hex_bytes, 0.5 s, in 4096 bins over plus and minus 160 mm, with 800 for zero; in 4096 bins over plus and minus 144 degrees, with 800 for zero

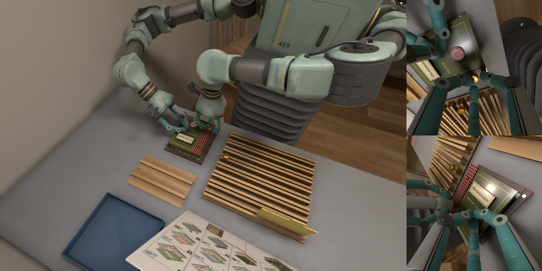R -54 538 427, 68 67 -30, -62 74 27, 0, tips 0 -9 147, 7 3 147, -6 3 146. L 33 530 424, 0 100 0, 28 0 96, 17, tips 0 20 146, 6 -5 139, -18 -11 147. Base. Camera 588, 2 81 59, 100 -2 0

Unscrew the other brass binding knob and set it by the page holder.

8058067FF800800800FFF80080080080080080080080080080B7F57C18017FDA2AAE48008008008217EF7FB800800800800800800
